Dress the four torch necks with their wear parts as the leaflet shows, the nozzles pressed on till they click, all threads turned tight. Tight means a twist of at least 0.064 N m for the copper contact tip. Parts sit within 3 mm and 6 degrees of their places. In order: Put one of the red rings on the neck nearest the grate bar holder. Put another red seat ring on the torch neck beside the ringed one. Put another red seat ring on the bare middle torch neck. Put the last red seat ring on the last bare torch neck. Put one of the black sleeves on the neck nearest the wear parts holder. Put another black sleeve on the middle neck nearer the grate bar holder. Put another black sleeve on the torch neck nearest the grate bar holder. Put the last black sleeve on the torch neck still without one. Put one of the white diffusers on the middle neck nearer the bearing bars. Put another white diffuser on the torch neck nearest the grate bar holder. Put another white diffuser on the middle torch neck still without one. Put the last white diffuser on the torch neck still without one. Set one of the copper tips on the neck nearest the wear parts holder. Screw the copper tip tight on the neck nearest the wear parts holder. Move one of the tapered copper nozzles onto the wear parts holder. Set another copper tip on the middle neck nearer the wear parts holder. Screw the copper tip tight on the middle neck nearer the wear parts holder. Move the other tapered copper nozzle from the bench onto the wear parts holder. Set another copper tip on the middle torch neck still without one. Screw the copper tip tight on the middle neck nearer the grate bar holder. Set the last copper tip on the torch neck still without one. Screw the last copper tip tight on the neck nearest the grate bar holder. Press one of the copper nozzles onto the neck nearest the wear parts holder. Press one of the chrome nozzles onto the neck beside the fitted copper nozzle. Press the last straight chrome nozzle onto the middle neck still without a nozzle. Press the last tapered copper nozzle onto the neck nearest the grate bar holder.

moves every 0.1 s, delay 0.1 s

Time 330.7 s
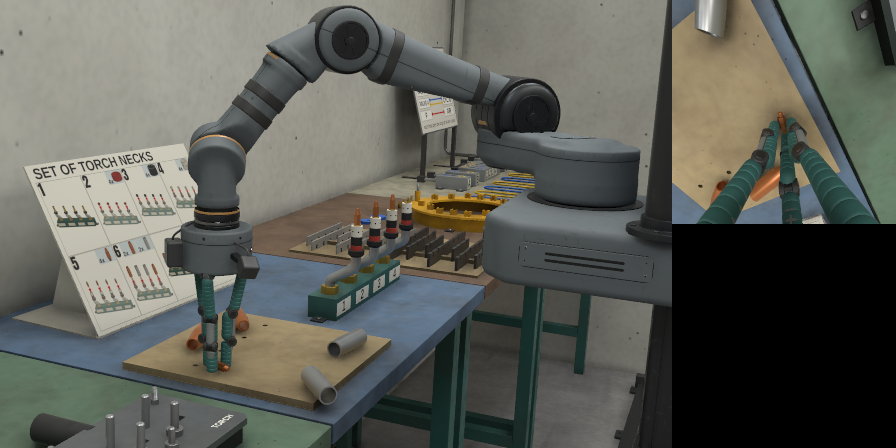C512 R460618552500600500481500402014e501503564

R500493500
R500483500
R500471500
R501462500e512478504
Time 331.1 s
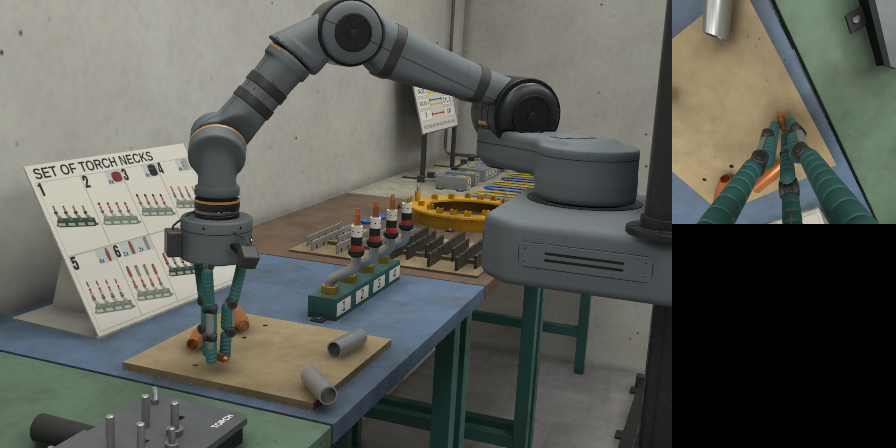C512 R460613552500600500482500402014e502500565

R501455500
R500452501
R500457500
R500466500
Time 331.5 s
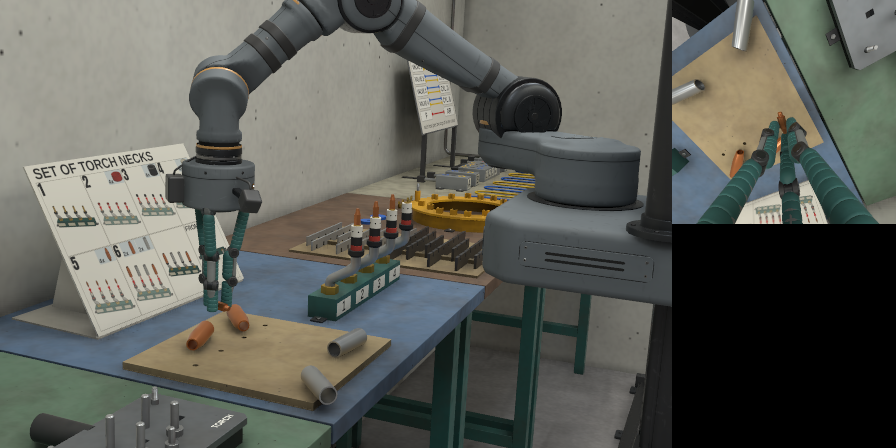C512 R460593552499600500482499402014e508489567

R500477500
R500487500
R500494500
hold
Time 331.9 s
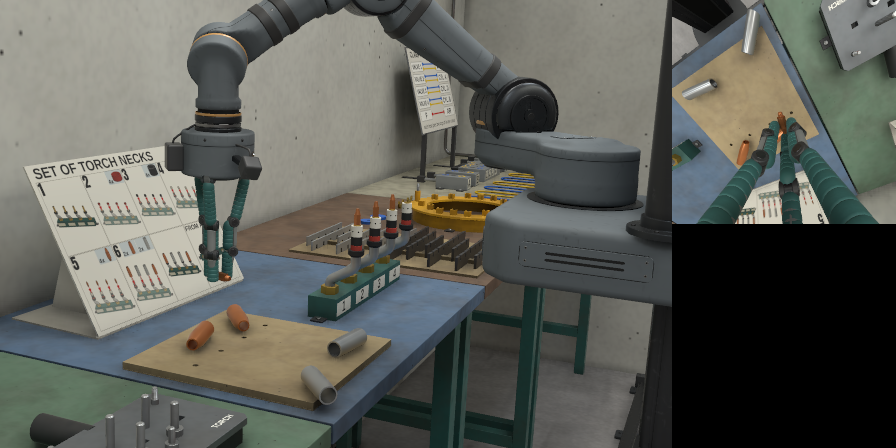C512 R460584552500600500482500402014e511483567

hold
hold
B500498500
B500491500
B500482500
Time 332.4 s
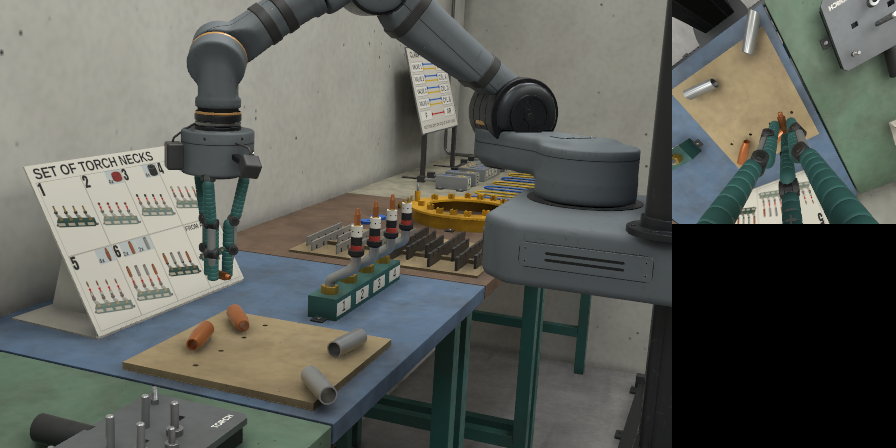C512 R460584553500600500482500402014e511483567

B500472500
B500464500
B500456500
B501449500
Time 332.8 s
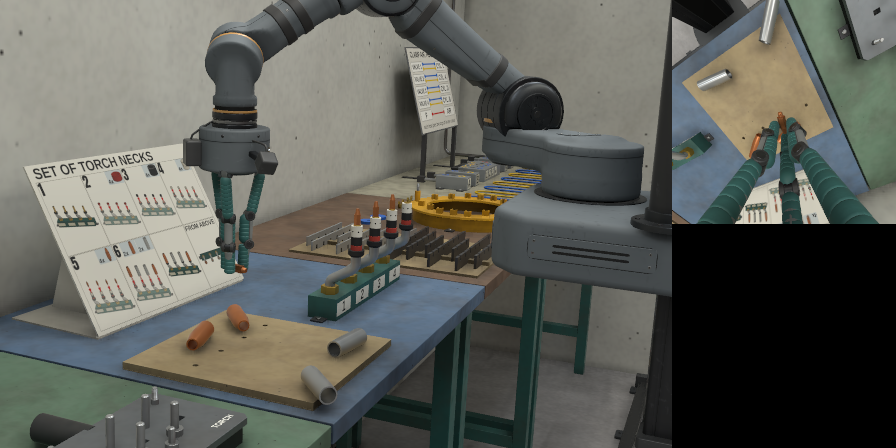C512 R466584565500600500482500402014e515483577

B501443500
B500438500
B500435500
B500433500
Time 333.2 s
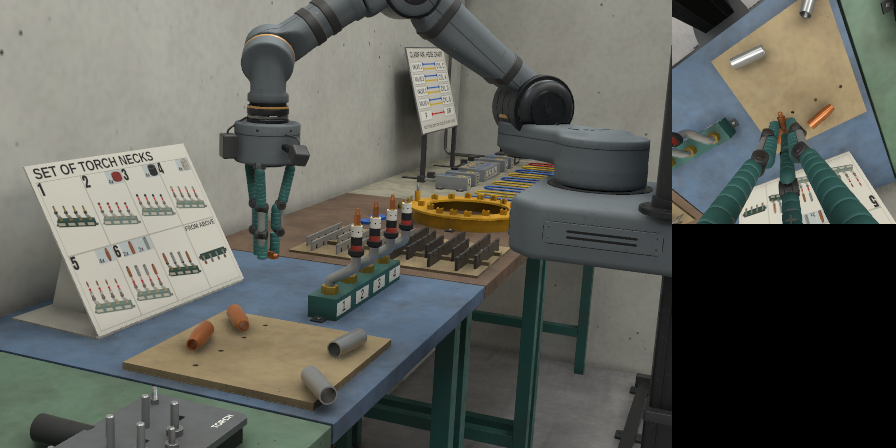C512 R476584588500600500482500402014e525483600

B501432499
B501432499
B500434500
B500436500
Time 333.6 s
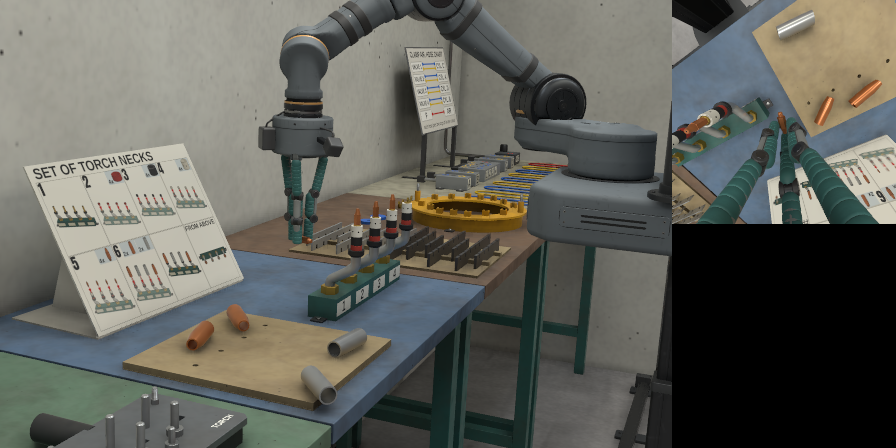C512 R488584616500600500481500402014e537483627

B501441500
B501446500
B500453500
B500460500
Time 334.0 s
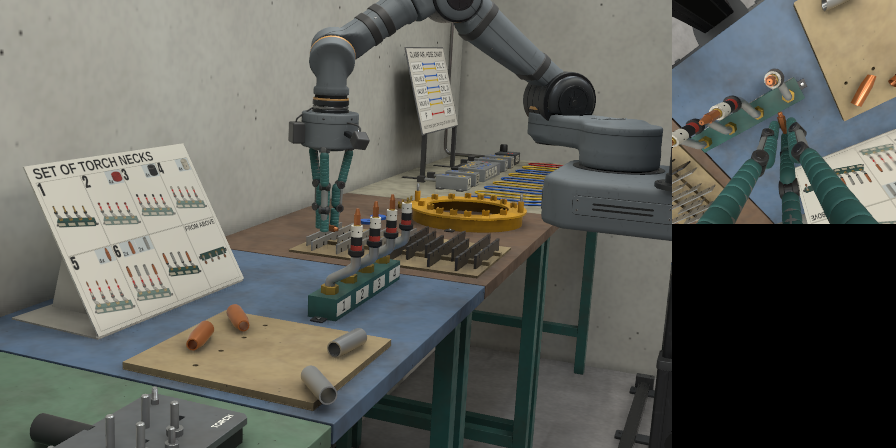C512 R498584640500600500481500402014e548483651

B500469500
B500478500
B501487500
hold
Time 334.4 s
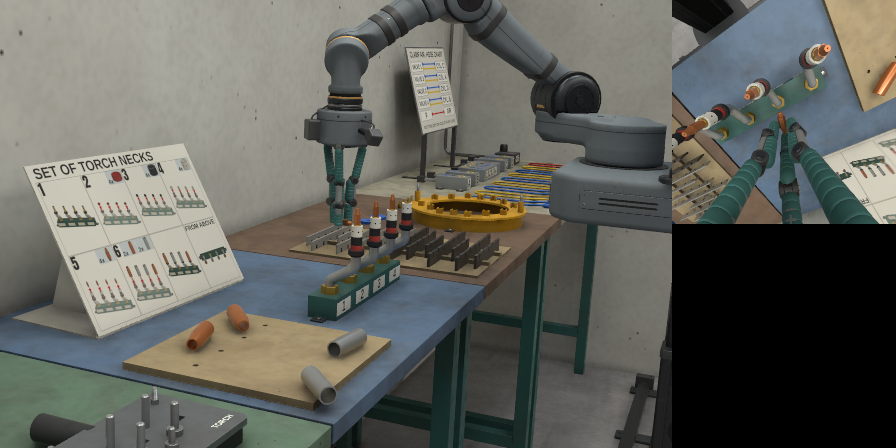C512 R503584651500600500481500402014e554483665

hold
hold
hold
hold
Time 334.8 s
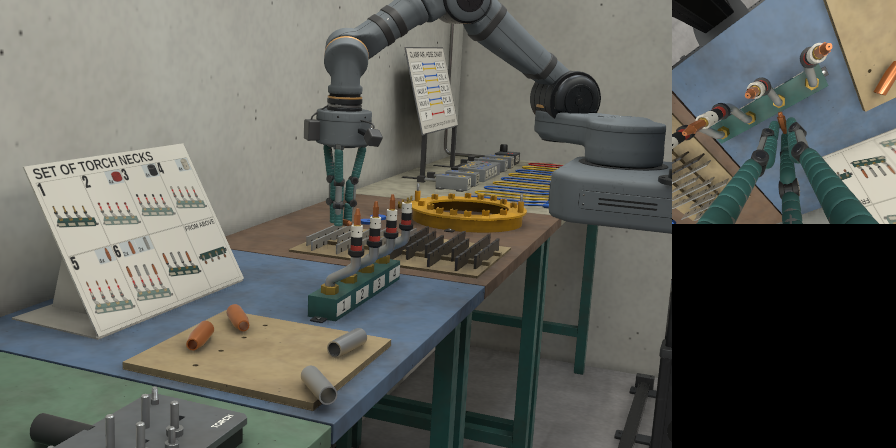C512 R503584651500600500482500402014e554483665

hold
hold
hold
R501497501502501501500
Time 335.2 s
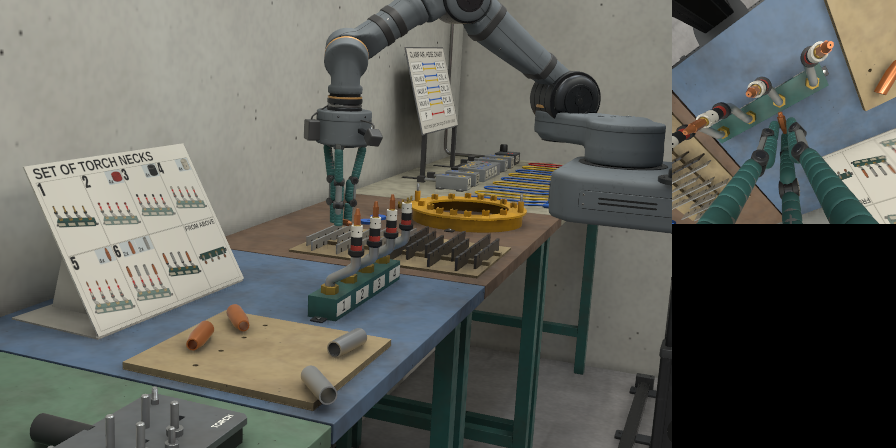C512 R503584651500600500481500402014e554483666

R502494503505501502500
R504489505509502504500
R506484506512504506500
R507481507514505508500
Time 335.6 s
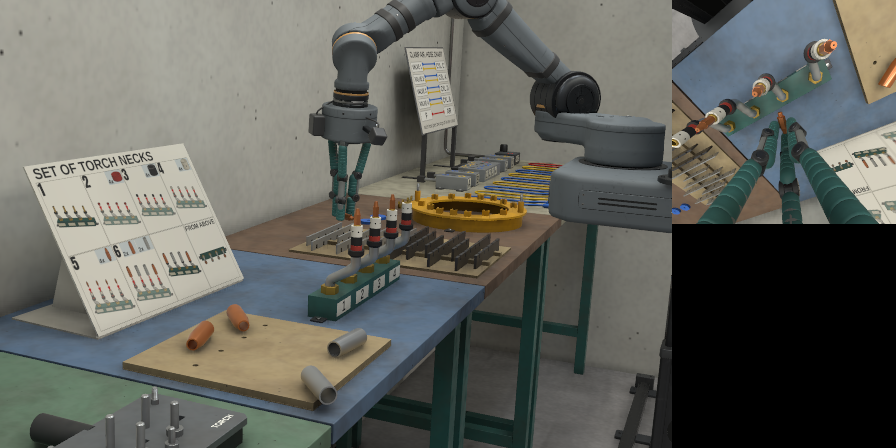C512 R504580653495599510479508403014e557481664

R508481509515505508500
R509482510516505508500
R509483511516505509500
R510483511516504509500
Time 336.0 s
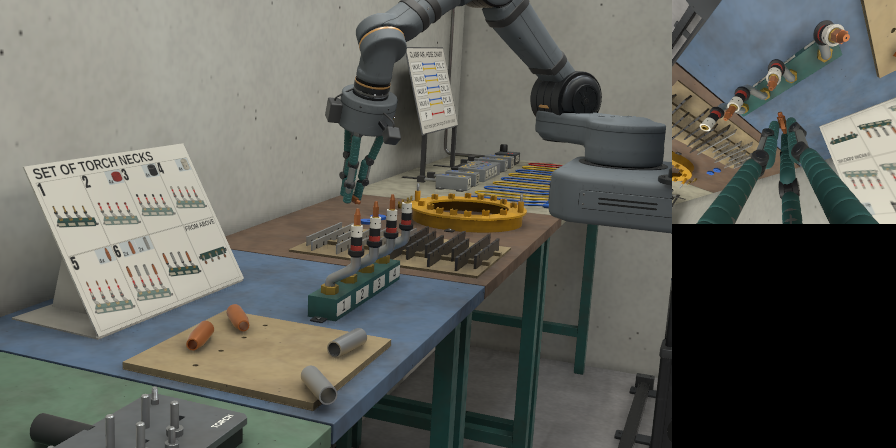C512 R508572657485594532470526408014e564476659

R512484512515504509500
R513486512515505510500
R514488513515505510500
R514490514515504510500
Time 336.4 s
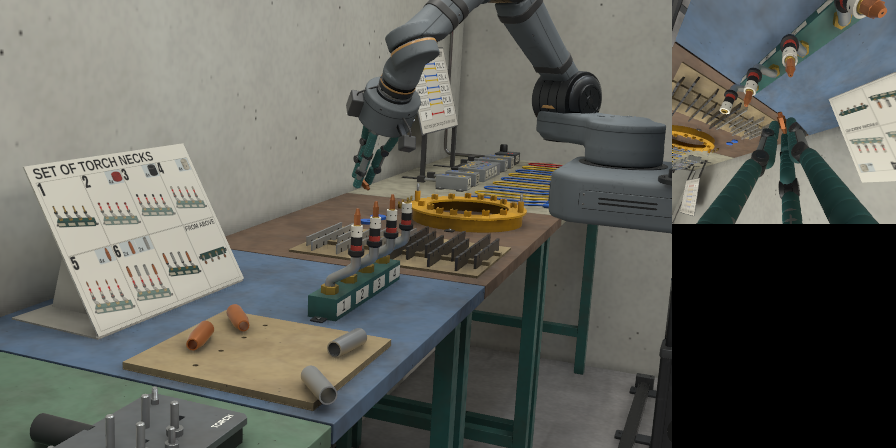C512 R514566662475581553459541418014e571474653

R515492515515504510500
R516495515515504510500
R516497514515503510500
R516499514514503510500
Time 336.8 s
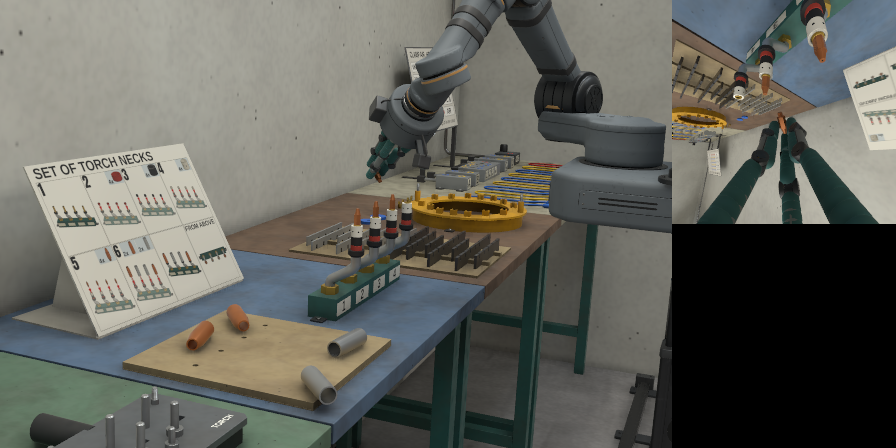C512 R520563668467563571448551431014e575475648

R516501514514503511500
R516504514514503511500
R515507513514502511500
R514509512513502511500
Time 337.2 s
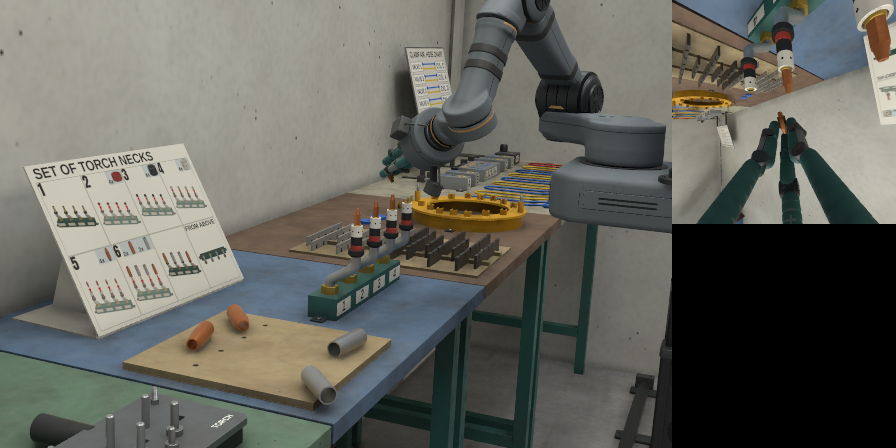C512 R527563674462540583437555445014e575482639

R513510511513502511500
R512511510513501511500
R511512509512500510500
R509512507510501509500
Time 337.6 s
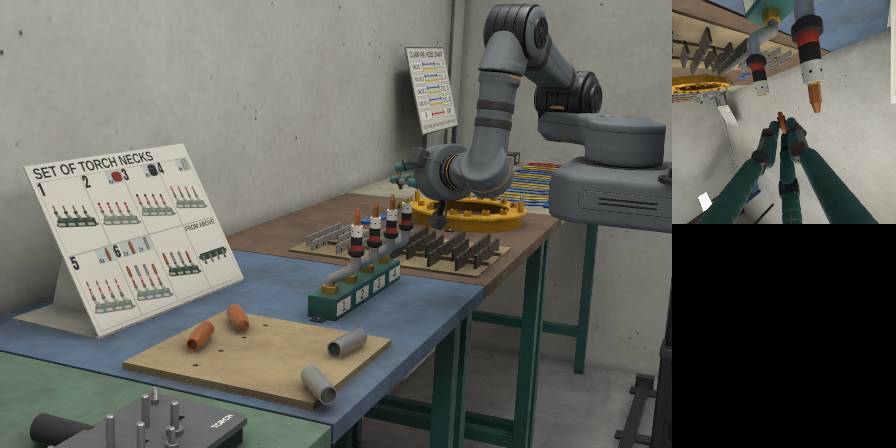C512 R533568679459515590427553457014e573498628

R507510506508501507500
R505506504505500504500
R503504502502500503500
Re501507502
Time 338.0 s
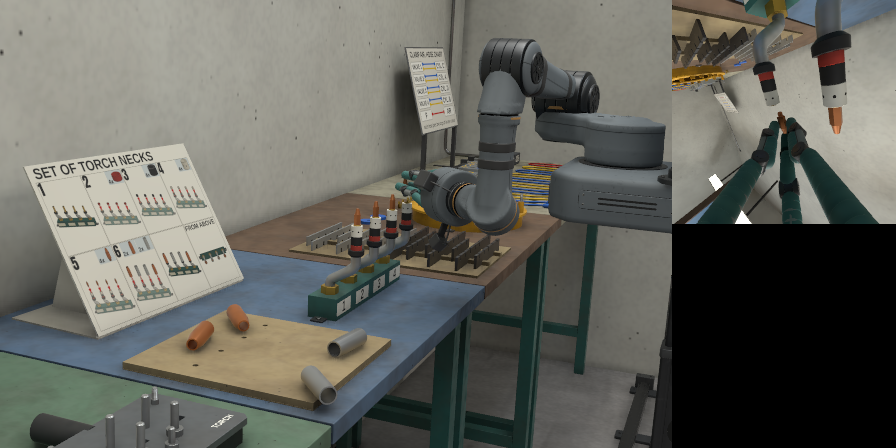C512 R536571681458501591422551463014e571512622

hold
hold
R500500500501500500500
hold
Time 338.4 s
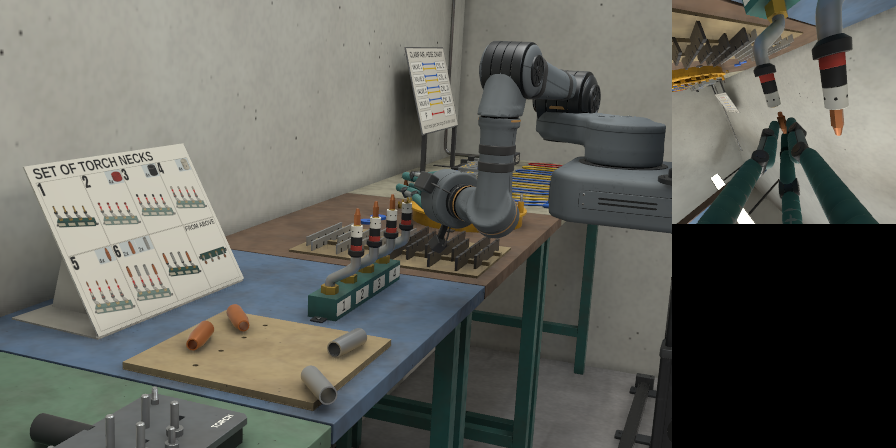C512 R536572681459501591421550464014e571513622

hold
hold
R502503502
R503505503
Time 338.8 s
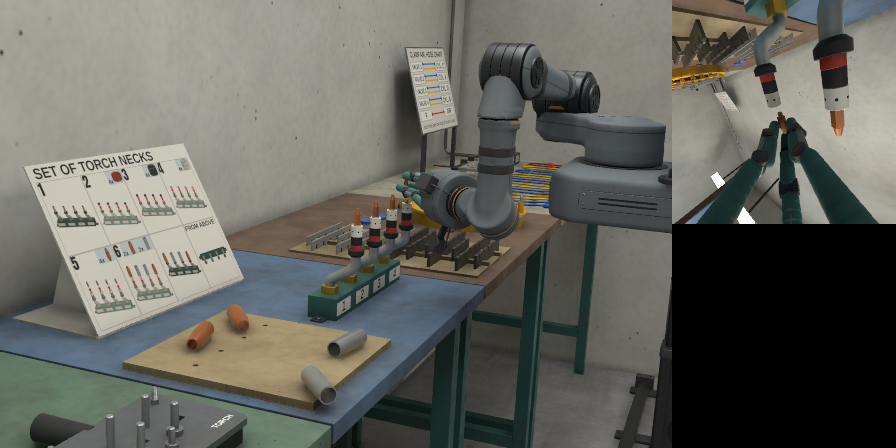C512 R536572681459500591421550464014e571514622

R502506502
R501507501
R500506500
R500504500
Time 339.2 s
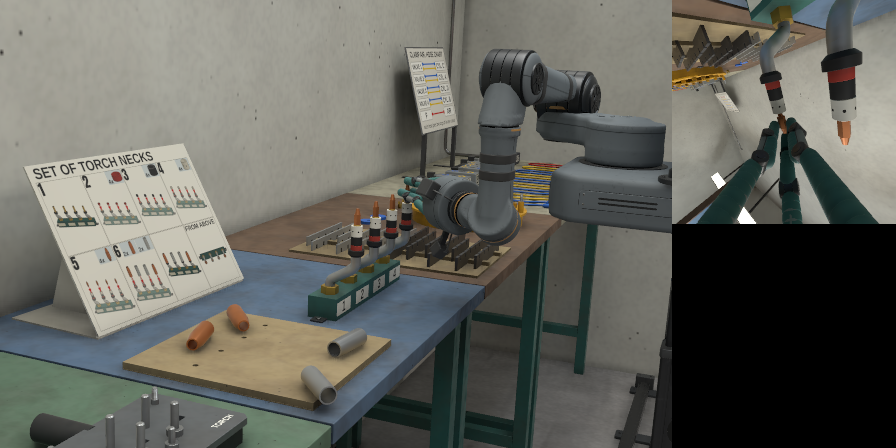C512 R537575682459499591421550465014e571516621

R500503500
hold
hold
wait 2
R499502500499500499517
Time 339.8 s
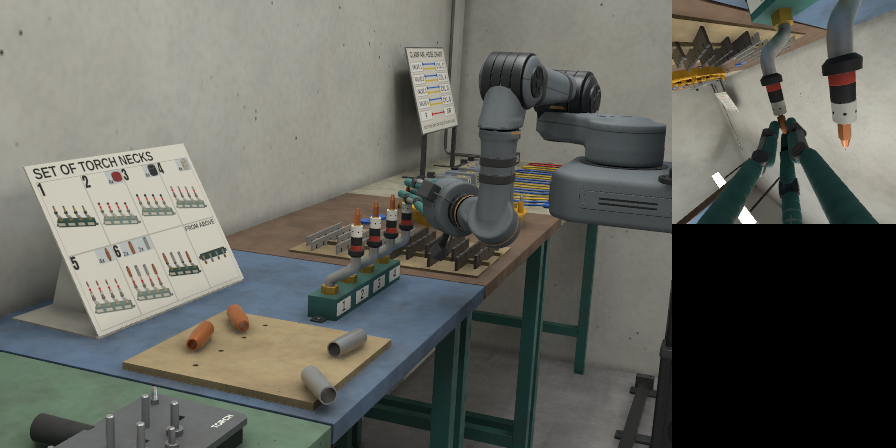C512 R537575682459499591421550465014e571517621

hold
hold
hold
hold
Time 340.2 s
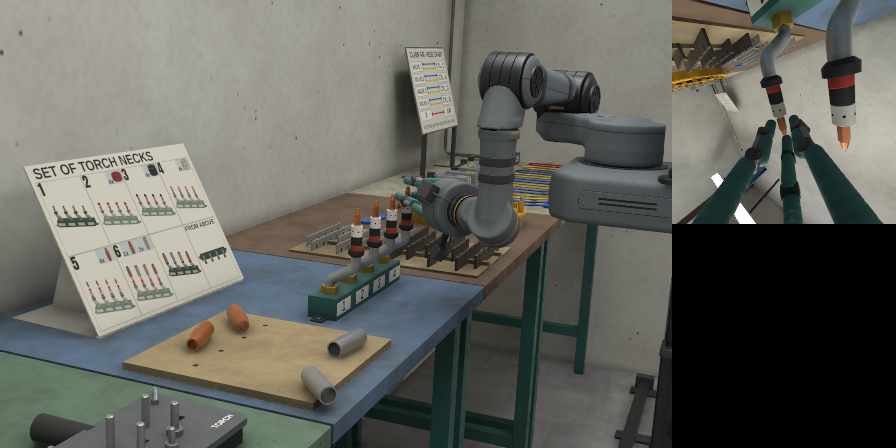C512 R537576682459500591421550464029e571517621

R501500500
hold
hold
R502494496
R503488493500500499500
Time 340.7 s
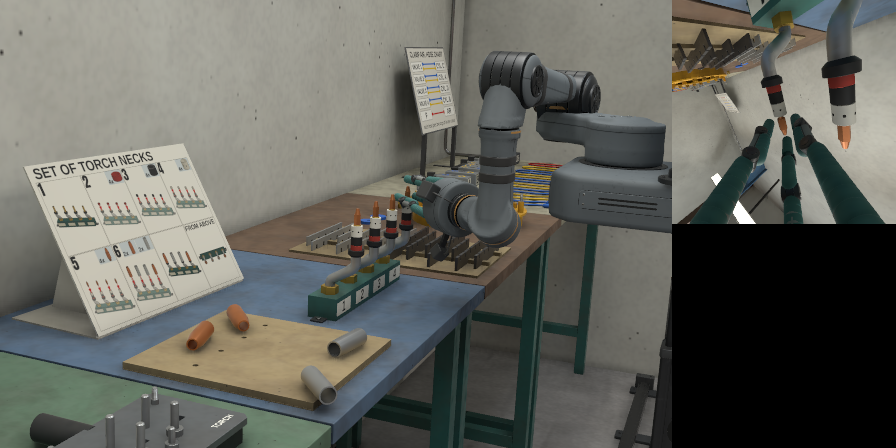C512 R537576682459500591421550464031e571517621

R503486494497500495500
R501488497494499490500
R499492501493499486500e504460513
R498496503492499484500
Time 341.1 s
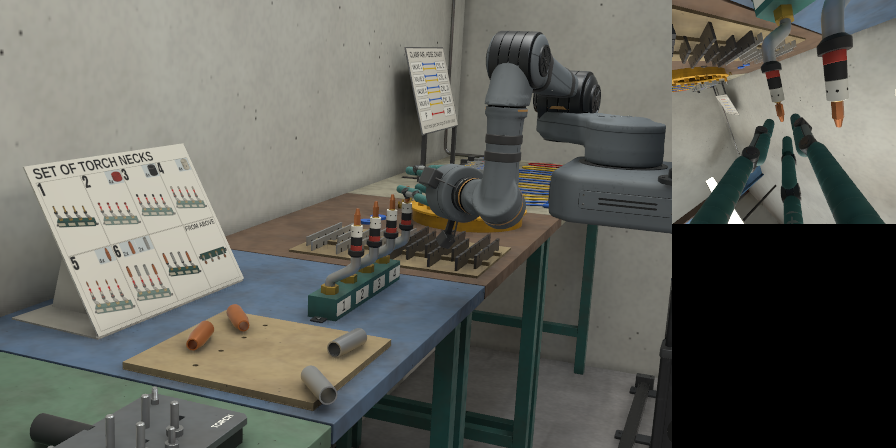C512 R538570680458508591426554461031e574507623

R498498502492498484500
R499498502491498484500
R499498502491497484500
R499499503491496484500
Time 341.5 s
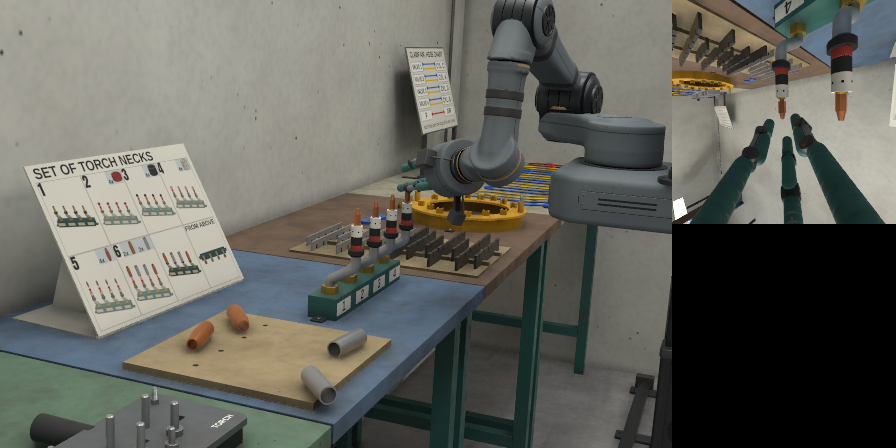C512 R537569681460530587442565451031e577491631

R499499502491496485500
R499499502491496485500
R499499501491495485500
R499499501491494486500
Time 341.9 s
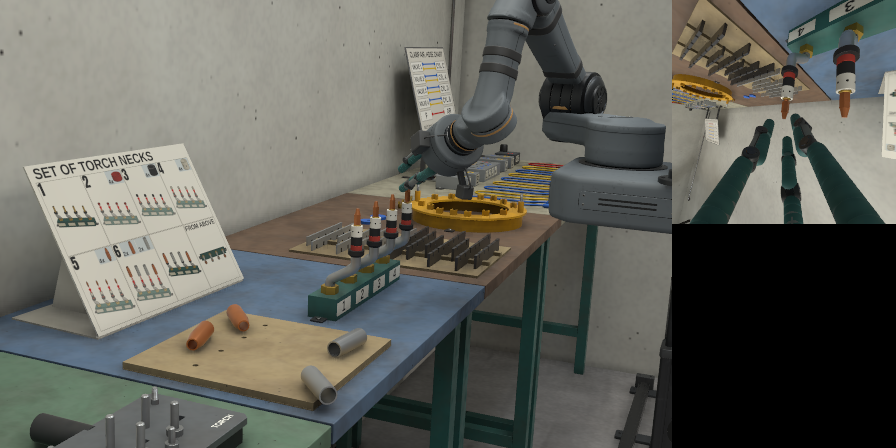C512 R537569681464551578461568438031e580478643

R499499502490493486500
R499498502490493486500
R499498502490493487500
R499499501490492487500
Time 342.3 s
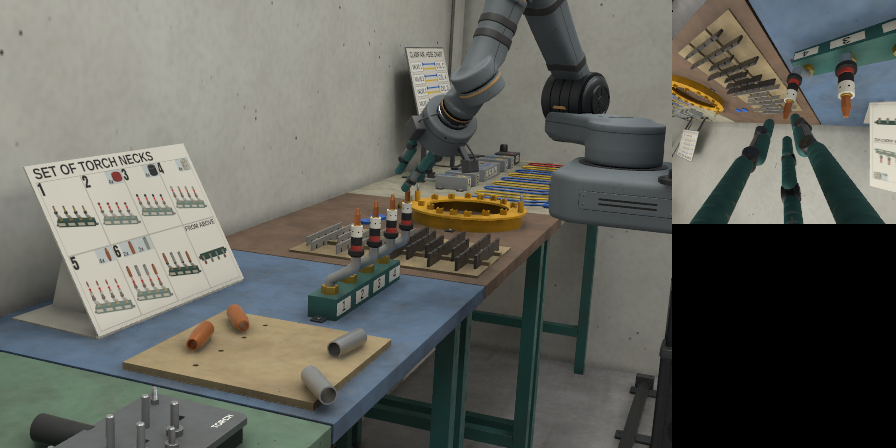C512 R537568682470569566482564425031e584468656

R499499501490492487500
R499498501489491487500
R500498502489491488500
R500498502489491489500
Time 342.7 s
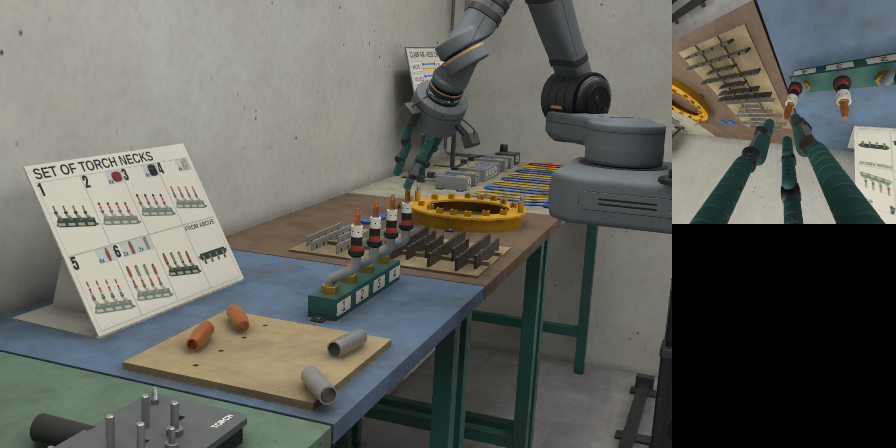C512 R536568682478584549504551414031e588463667

R499498501489490489500
R499498500489489489500
R499498501488489490500
R500498501488490491500
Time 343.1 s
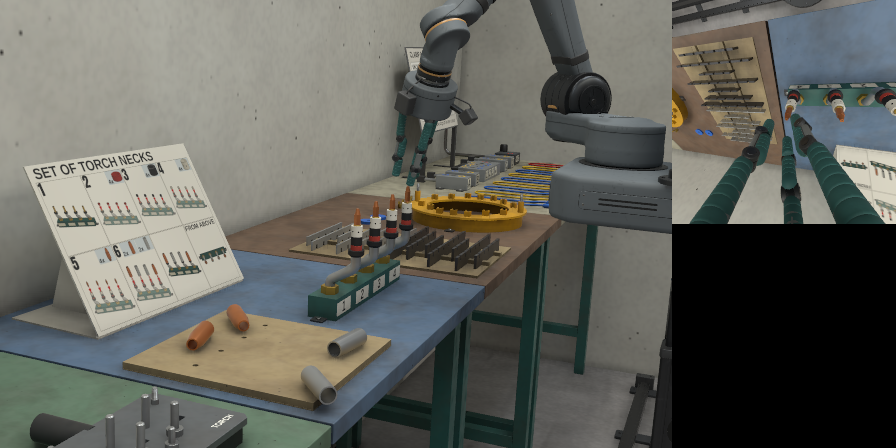C512 R536567683486594531524533409031e590460675

R500498501488490491500
R500498501488489492500
R499499501490491494500
R500499501492493496500
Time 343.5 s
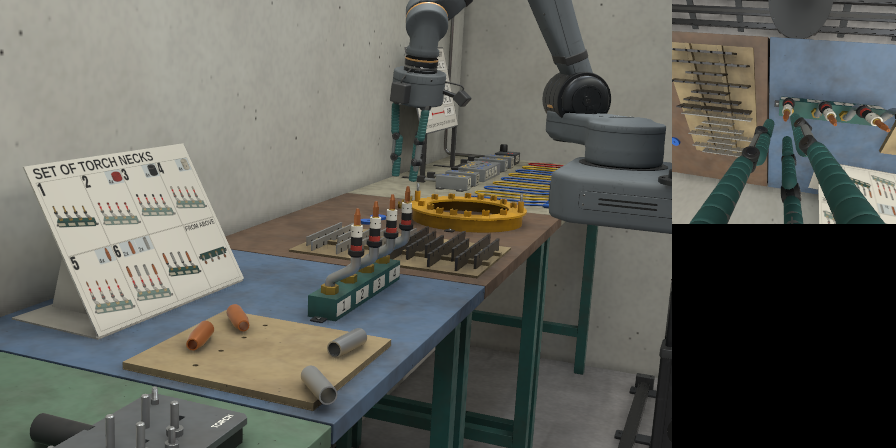C512 R536566683495599511541512410031e589460681

R500499500494495497500
R500499500496496498500
R500499500498498499500
R500500500
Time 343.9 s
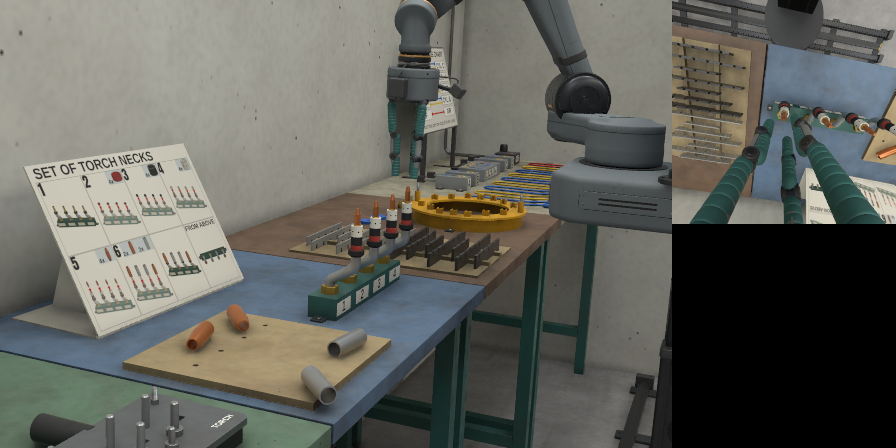C512 R535565683499600500549501413031e587461684

hold
hold
hold
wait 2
R501500500500484500500
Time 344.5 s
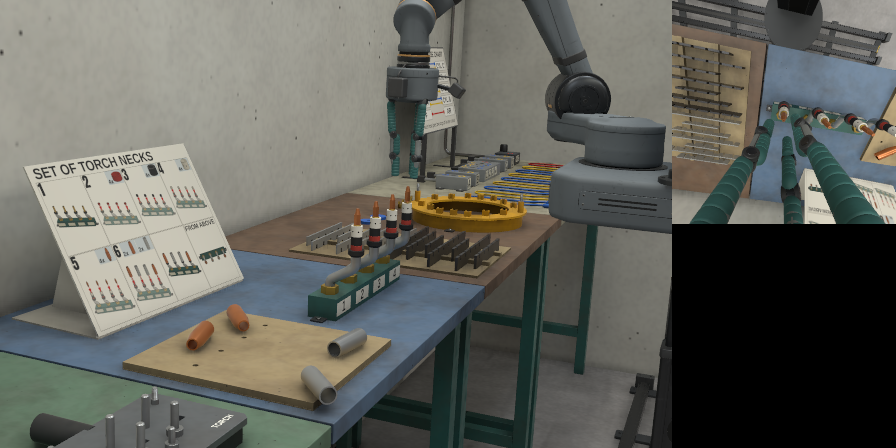C512 R535565683500600500549500413031e587461684

R501500500500468500500
R500500500500463500500
R500501500500465499500
R500503500500476499500
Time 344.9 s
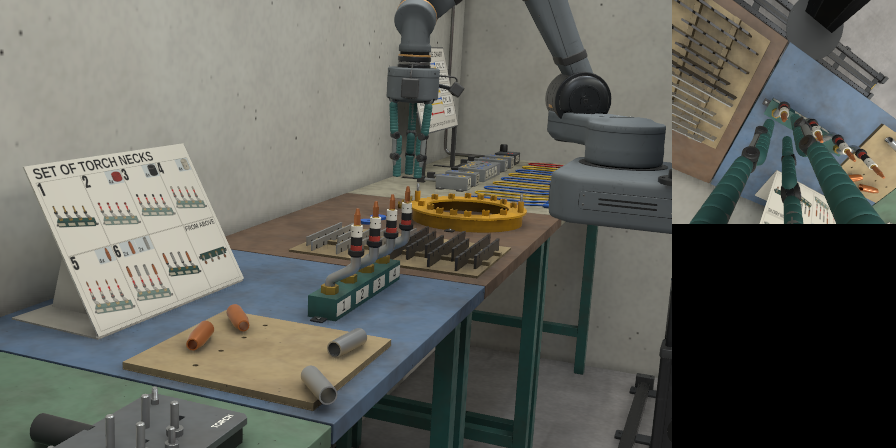C512 R536565683500600500582500443031e587461684

R500505500500487500500
R501510500500489500500
R502514500500487500500
R501517500500485500500
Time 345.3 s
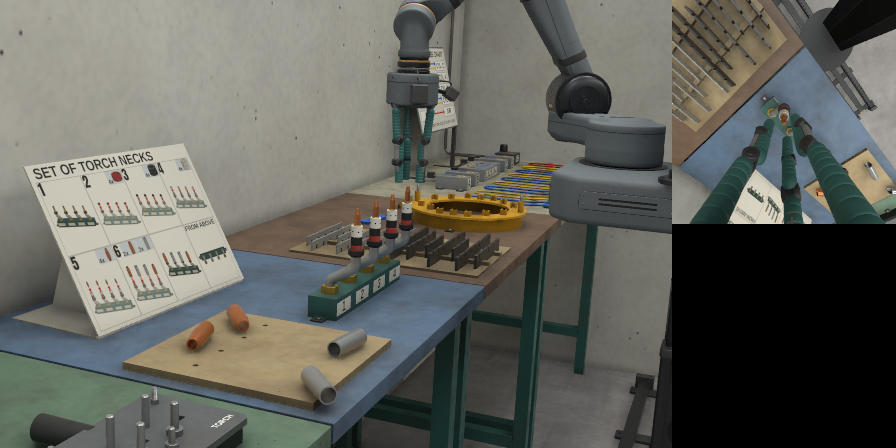C512 R536568683500600500593500464031e586462684

R500517500500484500500
R500514500500486500500
R500511500500489500500
R500507500500492500500
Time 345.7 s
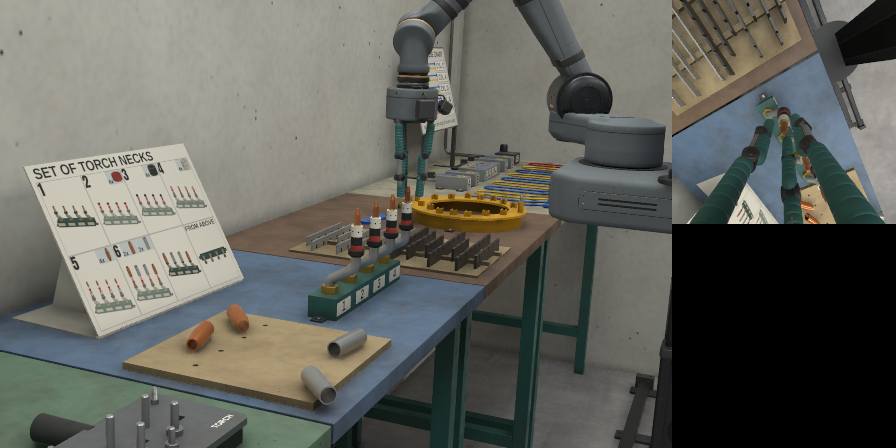C512 R536575683501600500599499485031e582464684

R501505500500495500500
hold
hold
hold
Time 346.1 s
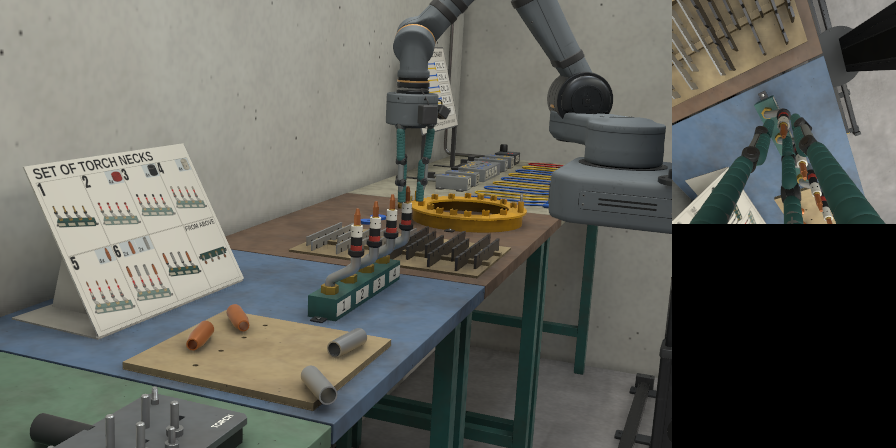C512 R536577683501600500600499492031e581465684

R500500500500500500469
hold
hold
hold
hold
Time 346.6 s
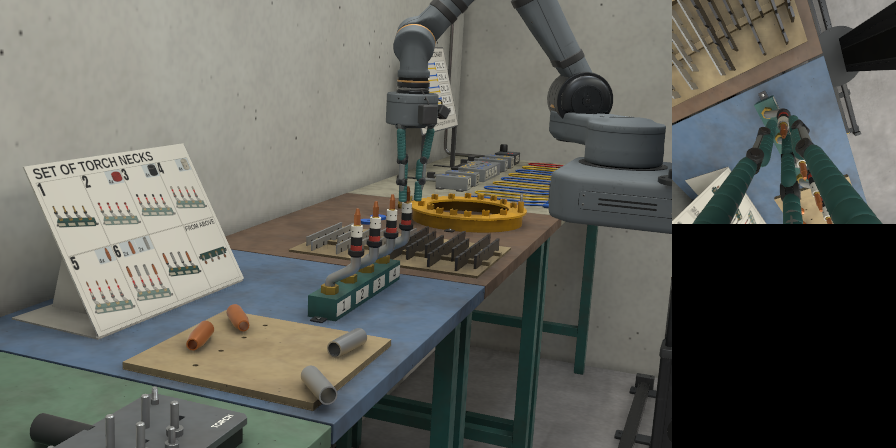C512 R536577683501600500600499492019e581465684

hold
hold
hold
hold
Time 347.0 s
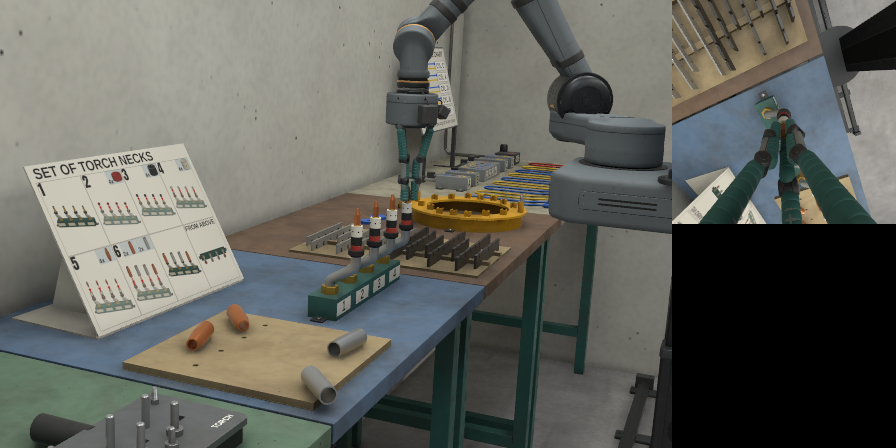C512 R536577683500600500600499492009e581465684

hold
R500499500500523500500
R500500500500546500500
R500500500500553500500
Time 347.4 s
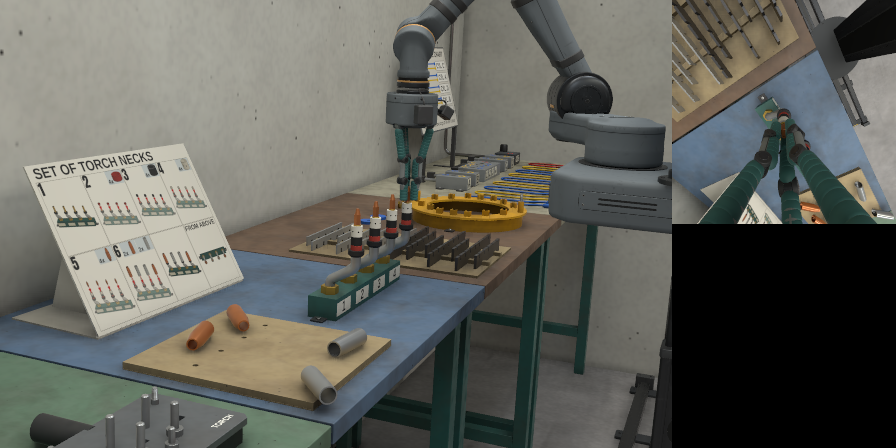C512 R536577683501600500595499468009e581465684

R500500500500553500500
R500500500500554500500e502501501
R500500500500554500500
R500500500500554500500
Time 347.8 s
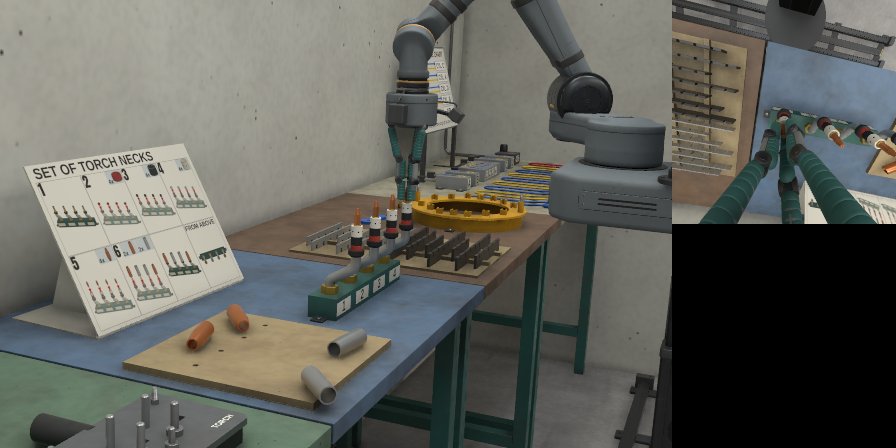C512 R536577683501600500542499409009e581465684

R500500500500554500500
R500500500500554500500
R500500500501553500500
R500500500501553500500
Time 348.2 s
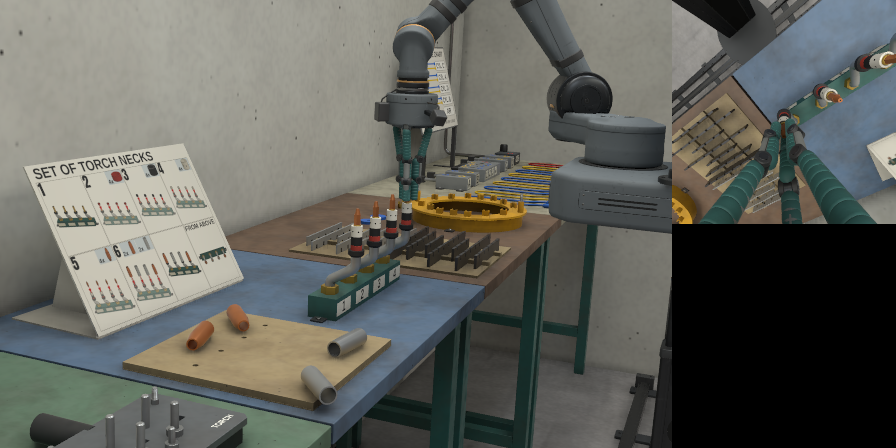C512 R536577683501600499462500407009e581465684

R500500500500554500500e501501501
R500500500500554500500
R500500500500553500500
R500500500500554500500
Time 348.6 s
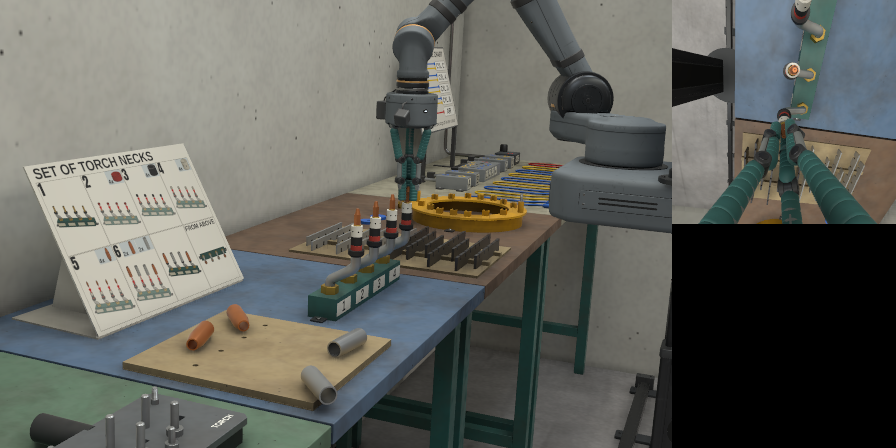C512 R536577683501600499407501463009e580465684

R500500500501554500500
R500500500501554500500
R500500500500554500500e502501501
R500500500500553500500
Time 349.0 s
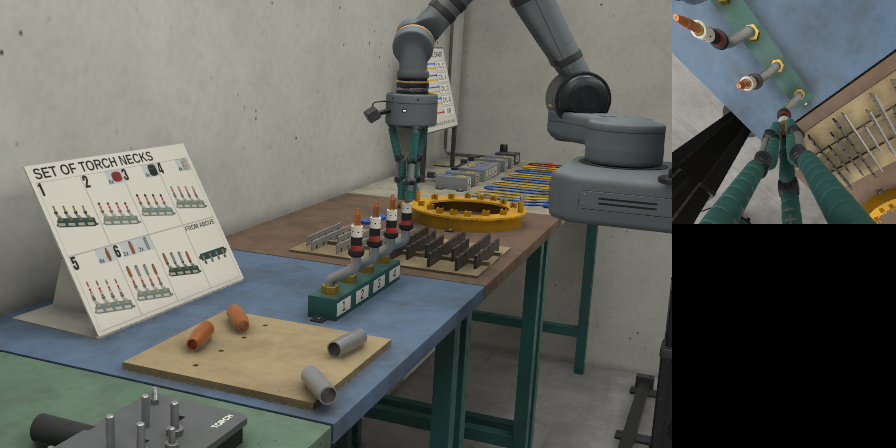C512 R536577683501600500410501543009e580465684

R500500500501554500500
R500500500501554500500
R500500500500550500500
R500500500500531500500
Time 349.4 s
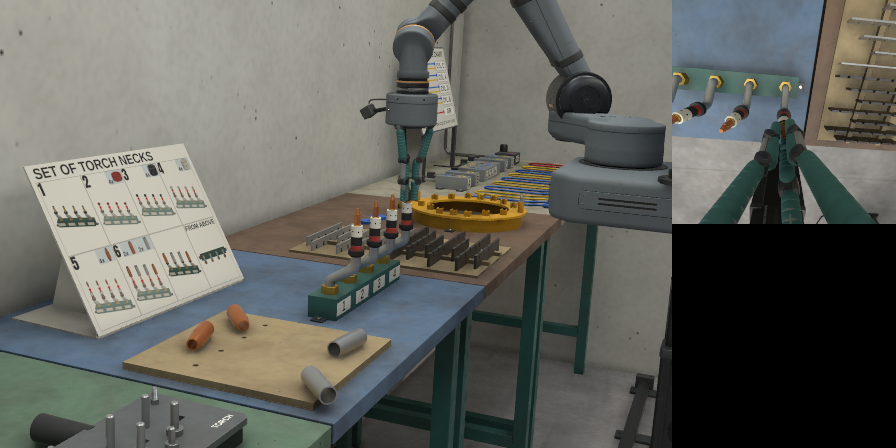C512 R536577683501600500469501595009e580465684

R500500500500511500500
hold
hold
R500500500500499500510
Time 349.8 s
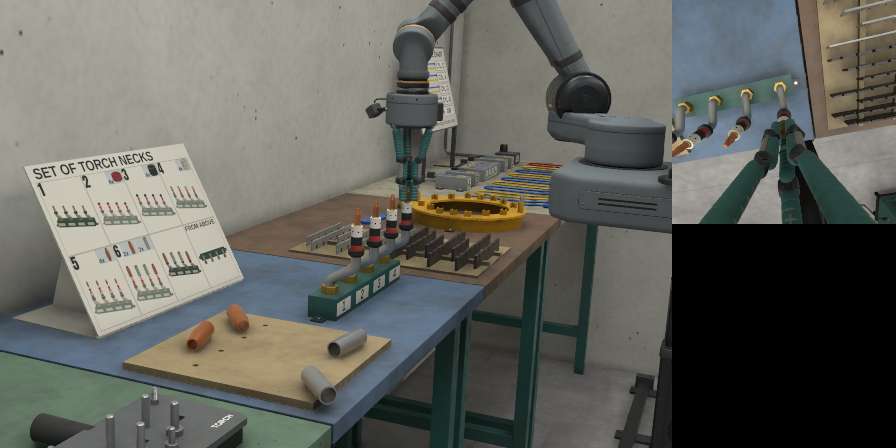C512 R536577683501600499487501599009e580465684

R500500500500499500508
R500500500500500500500
hold
R500500500500496500500
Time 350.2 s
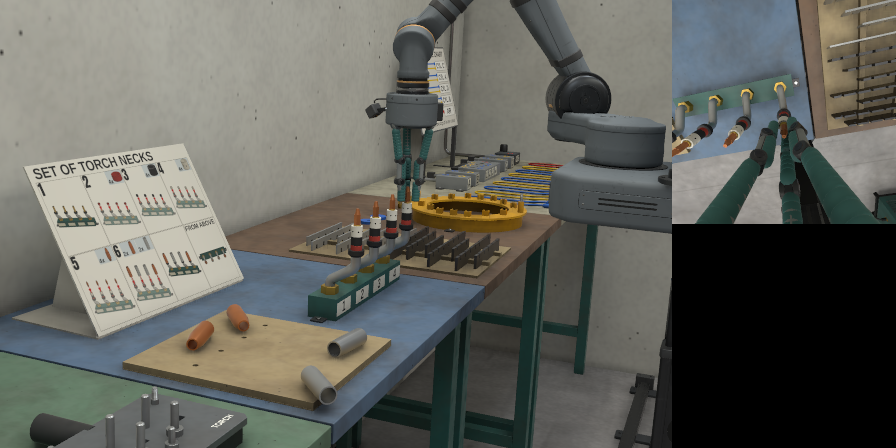C512 R536577683501600499487501599017e580465684

R500500500500478500500
R500500500500458500500
R500500500500449500500
R500500500500447500500
